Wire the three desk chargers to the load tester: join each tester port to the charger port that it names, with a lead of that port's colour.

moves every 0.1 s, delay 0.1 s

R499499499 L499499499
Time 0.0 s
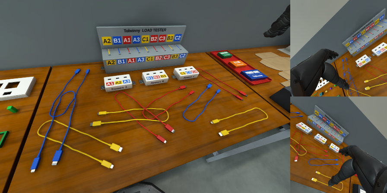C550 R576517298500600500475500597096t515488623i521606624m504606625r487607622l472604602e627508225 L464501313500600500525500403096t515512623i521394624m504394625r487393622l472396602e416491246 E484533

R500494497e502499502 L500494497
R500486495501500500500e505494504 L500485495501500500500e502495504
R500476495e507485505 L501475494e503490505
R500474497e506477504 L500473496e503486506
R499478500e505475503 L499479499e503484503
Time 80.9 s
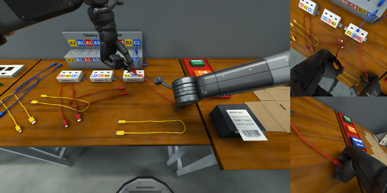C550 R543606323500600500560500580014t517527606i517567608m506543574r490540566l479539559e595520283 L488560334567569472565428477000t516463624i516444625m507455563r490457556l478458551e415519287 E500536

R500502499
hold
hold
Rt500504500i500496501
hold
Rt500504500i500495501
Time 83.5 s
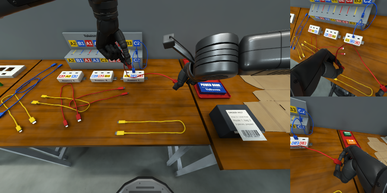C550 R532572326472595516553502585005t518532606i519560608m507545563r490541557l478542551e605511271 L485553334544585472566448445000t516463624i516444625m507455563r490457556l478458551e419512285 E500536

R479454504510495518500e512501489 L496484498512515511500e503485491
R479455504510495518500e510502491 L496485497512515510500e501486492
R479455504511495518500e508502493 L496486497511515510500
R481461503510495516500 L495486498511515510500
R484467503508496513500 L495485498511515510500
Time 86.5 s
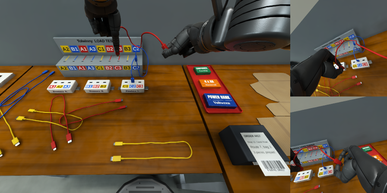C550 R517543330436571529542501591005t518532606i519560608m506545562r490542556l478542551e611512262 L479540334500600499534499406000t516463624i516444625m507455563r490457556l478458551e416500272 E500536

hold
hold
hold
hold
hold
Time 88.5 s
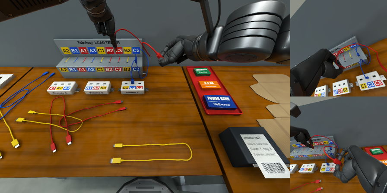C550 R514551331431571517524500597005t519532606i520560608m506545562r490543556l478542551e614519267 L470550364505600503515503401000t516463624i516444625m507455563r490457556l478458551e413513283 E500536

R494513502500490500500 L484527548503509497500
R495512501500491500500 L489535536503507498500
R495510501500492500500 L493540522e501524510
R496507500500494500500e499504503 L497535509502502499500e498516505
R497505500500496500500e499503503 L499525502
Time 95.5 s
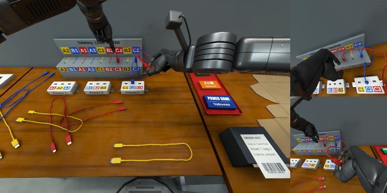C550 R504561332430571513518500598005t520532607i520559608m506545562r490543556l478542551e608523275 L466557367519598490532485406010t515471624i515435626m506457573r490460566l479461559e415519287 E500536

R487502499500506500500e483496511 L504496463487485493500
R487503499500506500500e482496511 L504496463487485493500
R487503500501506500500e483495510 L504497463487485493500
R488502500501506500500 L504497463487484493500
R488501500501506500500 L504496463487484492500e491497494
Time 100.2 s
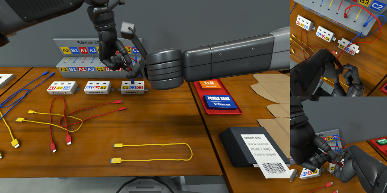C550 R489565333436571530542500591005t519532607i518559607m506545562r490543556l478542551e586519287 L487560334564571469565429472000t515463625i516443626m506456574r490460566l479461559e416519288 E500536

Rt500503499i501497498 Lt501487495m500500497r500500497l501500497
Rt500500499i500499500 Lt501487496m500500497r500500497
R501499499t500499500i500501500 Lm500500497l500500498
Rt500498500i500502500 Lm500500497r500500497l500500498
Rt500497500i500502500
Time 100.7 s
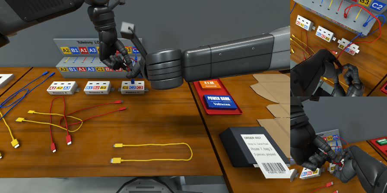C550 R489565333436571529542500591007t520531607i518560608m506545562r490543556l478542551e586519287 L487560334564571469565429472000t515462624i516443625m506456569r491460561l479461555e416519288 E500536

Rt500497500i500503500 Li502513496m500500497r499500497l500499498
Rt499494500i499506500m500499504r500499504l500499502
Rt498497500i499506500m500498507r500499503l501498505
Rm500499508r500498507l500499504 Lm500500497r500499499l500499499
Rt499501499m500500507r500499504
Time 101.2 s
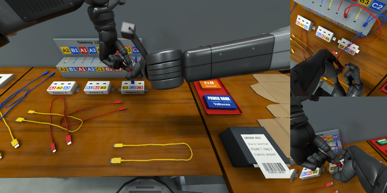C550 R489565333436571530542500591015t519525607i517566608m506544566r490542558l478540553e586519287 L487560334564571469565429472000t515462624i516443626m507456566r490460558l479460552e416519288 E500536

R503497498m500500505l500500502
R508494495r500500502 Li502513495m500499499r500499499l500499499
R514493492t499500500r500500502
R519495490r500500502l500500502
R519499490r500500502e518500491 Lt502487496r500498499
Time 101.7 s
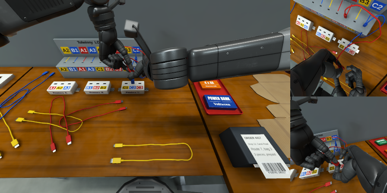C550 R492564332436571530542500591015t518526606i517568608m506543574r490541563l478540557e589518286 L487560334564571469565429472000t515462624i516443626m507455563r490459556l478458551e416519288 E500536

R516502492e515502493
R511503495l501500501e510501495
R506503497500501500500r500499501
R502500498
Rl500499501
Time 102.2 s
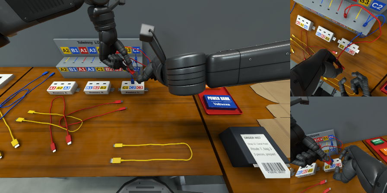C550 R498565329436571530542500591015t517526606i517568608m506543574r490541566l479540559e595519283 L487560334564571469565429472000t515462625i516443626m507455563r490457556l478458551e416519288 E500536

hold
hold
R504498499500499500500 L502492501503503501500
R508498500 L503485504506507502500e509490499
R511497500500498500500 L505476506509512504500
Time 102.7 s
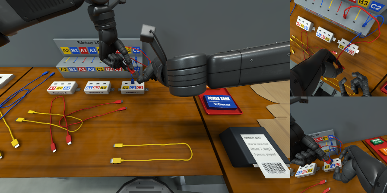C550 R499565329436571530542500591015t517526606i517568608m506543574r490540566l478539560e595519282 L487559335562572469565430469000t515462625i516443626m507455563r490457556l478458551e416519288 E500536

R512497500 L505472508511514505500
R513497500500498500500 L505469509513516506500
R514497500500498500500 L505468510514516506500
R516497500500498500500 L505469509514516506500
R518497500500498500500 L506470508514516506500
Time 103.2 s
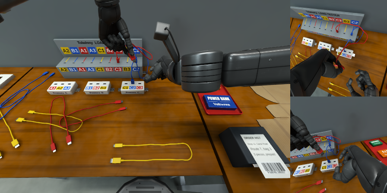C550 R505564330435571528539500592015t517526606i517568608m506543574r490540566l478539560e602520279 L489546339548582470559444442000t515462625i516443626m507455563r490457556l478458551e423512287 E500536

R519496500500497500500 L505474508514516506500
R520496500500497500500e520504484 L506478508514516506500e510488495
R520496501500497500500e520504483 L505484509513516506500e507490495
R520496501500497500500e519504483 L505487508513516506500
R520496501500497500500 L505491508513517506500
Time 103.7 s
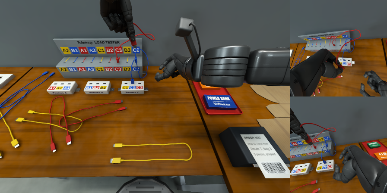C550 R514563330434571525535500594015t517526606i517568608m506543574r490540566l478539560e611522272 L491536344532592479545465418000t515462625i516443626m507455563r490457556l478458551e428506284 E500536

R521496500501497500500 L505494508514517506500
R521496500500497500500 L504496508514516505500
R520496500500497500500 L504496508514516505500
R520496501500497500500 L504497508514516505500
R520496501 L504500508513516506500
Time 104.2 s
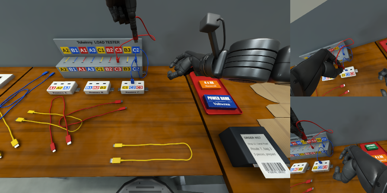C550 R524561330432571521530500595015t517526606i517568608m506543574r490540566l478539560e620526263 L493534349519598493522489403000t515462625i516443626m507455563r490457556l478458551e426505283 E500536

R520496501500498500500 L504515507512515505500
R519496500500497500500 L503531506511514505500e485513504
R517496500500497500500 L501549504508509503500e484518506
R516496500500497500500e508503487 L500557501504504501500e487520507
R515497500 L500564499e490524510
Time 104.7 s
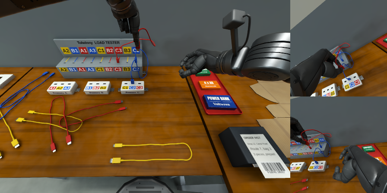C550 R534560331431570518526500597015t517526606i517568608m506543574r490540566l478539560e626530256 L494547353511599507501507400000t515462625i516443626m507455563r490457556l478458551e421509284 E500536

R513496500500498500500 L499562499e494524511
R510497499 L499561499e494526511
R509497500 L499557499e497524510
R508498500500499499500 L499546499
R507499500 L499534499
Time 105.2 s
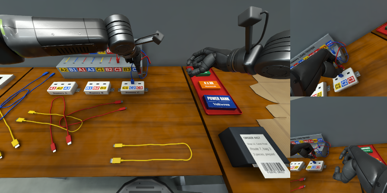C550 R540559331431570517524500597015t517526606i517568608m506543574r490540566l478539560e629531251 L495577353512599507501507400000t515462625i516443626m507455563r490457556l478458551e418521289 E500536

R504497500501499500500 L499517499
L499507499
L499501499
R499499498
hold
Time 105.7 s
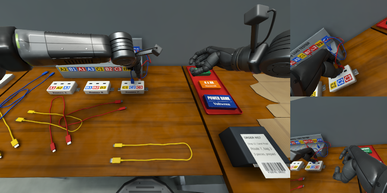C550 R541559331431570516523500597015t517526606i517568608m506543574r490540566l478539560e630532249 L494584353512599507501507400000t515462625i516443626m507455563r490457556l478458551e417525291 E500536

hold
hold
hold
L499498499t503488496
R498498499 L498498499
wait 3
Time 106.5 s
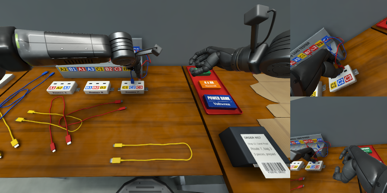C550 R541559331431570516523500597015t517526606i517568608m506543574r490540566l478539560e630532249 L494584353512599507501507400000t516462625i516443626m507455563r490457556l478458551e417525291 E500536

R499499499 L499504499500499501500
L499509499500497503500
L499511499
L499509499500498502500
L499507499t500486495
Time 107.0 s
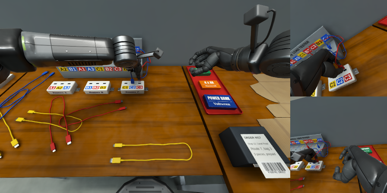C550 R541559331431570516523500597015t517526606i517568608m506543574r490540566l478539560e630532249 L494586353509599507504507400000t516462625i516443626m507455563r490457556l478458551e419526292 E500536

L500506498
L500505499
L499505499
L499504499
hold
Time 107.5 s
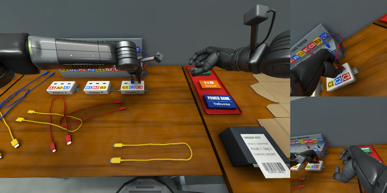C550 R541559331431570516523500597015t517526606i517568608m506543574r490540566l478539560e630532249 L494589353508599508504507400000t515462624i516443626m507455563r490457556l478458551e419527293 E500536

hold
R499499500 L498503499499498500500t502480492i504521491m500500501r499500501
Lt504472487i506529486
L499502499500498500500t504471486i506529485e503497500
hold
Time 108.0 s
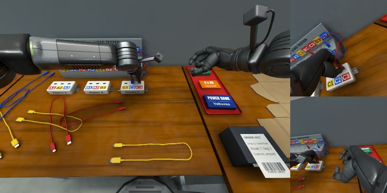C550 R541559331431570516523500597015t517526606i517568608m506543574r490540566l478539560e630532249 L494590353508599507506507400000t515461624i516443626m507455563r490457556l478458551e420527293 E500536

L499503499i506529485m500500499r500500499
hold
L498505499499499500500
L498507499499498500500
L498510498499497500500
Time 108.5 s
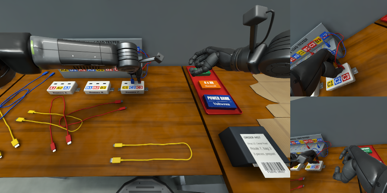C550 R541559332431570516523500597015t517526606i517568608m506543574r490540566l478539560e630532250 L494590353508599508507508401000t515460624i516443626m507455563r490457556l478458551e420527293 E500536

L498511498500497500500
L498514498
L498516498
hold
hold
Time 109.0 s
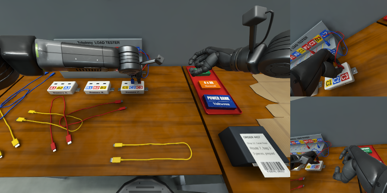C550 R541559332431570516523500597015t517526606i517568608m506543574r490540566l478539560e630533250 L494592354508599509510508401000t514460624i516443626m507455563r490457556l478458551e421528294 E500536

hold
hold
hold
L498508499t504474489i506527487
L498503499t503478491i504524490
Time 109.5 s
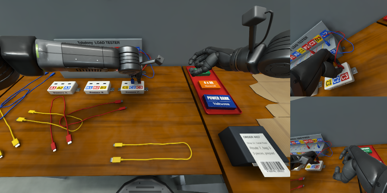C550 R541559332431570516523500597015t517526606i517568608m506543574r490540566l478539560e630533250 L494592354508599509510509401000t514460624i516443626m507455563r490457556l478458551e421528294 E500536

L498499499t503481492i504521491
L498496499t502483493i503519492
L499496499t502484494i502518493
Lt502485495i503516494
Lt502485495i503515494
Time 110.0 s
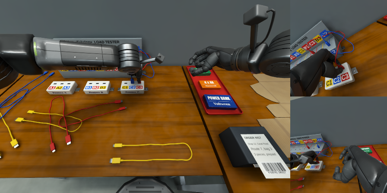C550 R541559331431570516523500597015t517526606i517568608m506543574r490540566l478539560e630532249 L494591353508599508510507401000t514462624i516443626m507455563r490457556l478458551e421527293 E500536

hold
Lt502486495
Lt502488496i502513495m500500501r500500501l500500501
L499499499t501496498i500504498m500500502r500502503
Lt501506499i499495499m500500506r500502505l501501504
Lt500509500i498493500m500501506r500502508l501502505
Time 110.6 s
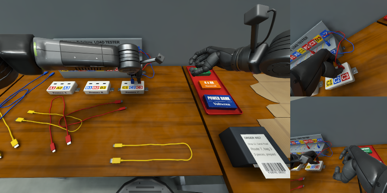C550 R541559331431570516523500597015t517526606i517568608m506543574r490540566l478539560e630532249 L494591353508599508510507401000t515463624i516442626m507455564r490458558l478458552e421527293 E500536

Lt500509500i499492500r500501508
Li499495500m500500503r500500506
R497499499500499499500 L499497499t500502500i500498500r500500505l500500502
R495499498500498497500 L499490499m499500502
R492499496500497495500 L499480499m499500502l500500502
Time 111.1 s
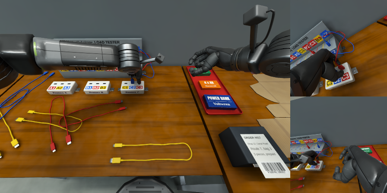C550 R541559331431571516522500598015t517526606i517568608m506543574r490540566l478539560e630532249 L494590353508599508510507401011t515472624i515435625m507455571r490460568l478460557e421527293 E500536

R490499495500496493500 L499471499i500501500r500500499e500486495
R487499494500495491500 L499462499m500500502e500481493
R485499494500494490500 L499453498r500500498e501478491
R484500494500494489500 L494448496498497499500r500500498l501501501e497480490
R484501494500494489500 L486450491495494497500m500501501e494480488
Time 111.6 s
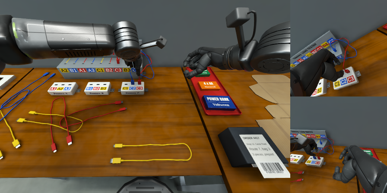C550 R536560330440579511514497599015t517526606i517568608m506543574r490540566l478539560e627528254 L494575353508599508510507401011t515472624i515435625m506456573r490460567l478460559e421521291 E500536

R483499494501493489500 L477460487491490495500
R483499493501493489500 L471475483489487493500
R483499493501493489500 L468487481488486493500
R484500494500494489500 L467493479487485493500
R484500494500494489500 L466494479487485493500
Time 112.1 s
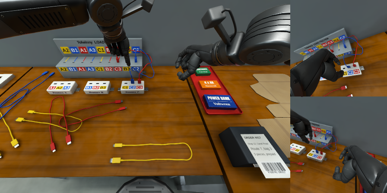C550 R529560326455589506502495600015t517526606i517568608m506543574r490540566l478539560e621522259 L483560346517598495528490405010t515472624i515435625m506457574r490460566l479461560e414514284 E500536

R484500493500494489500 L466495479487485493500
R483499493501493489500e481483511 L466495480487485493500e477502487
R483500493501493489500 L466495479487485493500e477503486
R484500493500493489500 L466495479487485493500e477502484
R484500493500493489500 L467495479487485493500
